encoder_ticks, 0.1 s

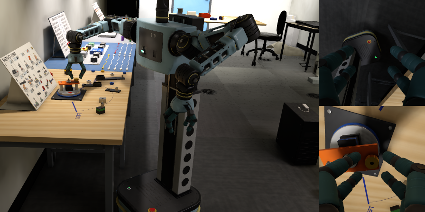R joints 94 103 -105 126 -97 82 44, 323 -416 115, 0 0 -100, -94 35 0, 31, tips 18 -24 131, 19 24 131, -19 23 131, -19 -24 131. L joints 30 121 -55 123 115 -62 162, 280 437 136, -6 -17 -98, 94 -34 0, 54, tips 19 35 131, 19 -35 131, -19 -35 131, -19 35 131. Torso joints 701. Base. Camera 1052 1287 674, -58 -73 -37, -80 60 6
3121,3222,858,3481,946,2983,2549,31,18,-24,131,19,24,131,-19,23,131,-19,-24,131,2390,3420,1428,3447,3352,1342,3896,54,19,35,131,19,-35,131,-19,-35,131,-19,35,131,701,0,0,2048

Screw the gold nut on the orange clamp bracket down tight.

3120,3221,862,3481,947,2986,2123,31,18,-24,131,19,24,131,-19,23,131,-19,-24,131,2391,3421,1428,3447,3352,1341,3896,54,19,35,131,19,-35,132,-19,-35,132,-19,35,132,701,0,0,2048
